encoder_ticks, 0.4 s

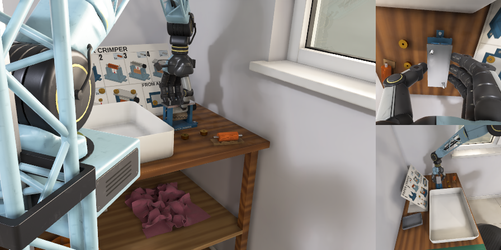R joints -2 51 5 79 -5 51 -44, 850 73 100, -1 -1 -100, 61 79 -1, 49, tips 0 -37 176, 30 35 178, 0 35 178, -30 35 178. Torso joints 474. Camera -387 -409 522, 88 31 -36, 35 -94 4
2022,2625,2105,2947,1988,2629,1551,49,0,-37,176,30,35,178,0,35,178,-30,35,178,474

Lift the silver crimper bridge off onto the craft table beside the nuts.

2022,2620,2105,2948,1988,2633,1551,32,0,-17,170,30,26,176,0,26,176,-30,26,176,475
